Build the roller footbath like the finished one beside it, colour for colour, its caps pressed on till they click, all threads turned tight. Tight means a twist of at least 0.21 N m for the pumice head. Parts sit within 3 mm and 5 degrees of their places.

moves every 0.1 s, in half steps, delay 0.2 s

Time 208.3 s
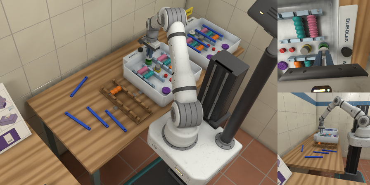C549 R537790579500600500431500573012e548674507

R500502500
R500500500
hold
hold
hold
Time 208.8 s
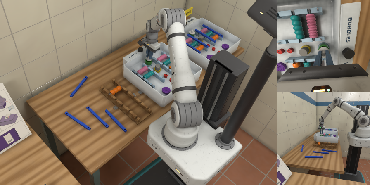C549 R537792579500600500431500573012e548675507

R499502498
R499506498
R497510499
R497510499
R500512500
R502512499
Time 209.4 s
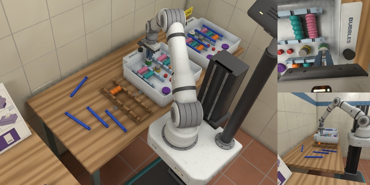C549 R537793578500600500431500573012e548675508

R502510499
hold
hold
R499514498
R499522498
R500526500
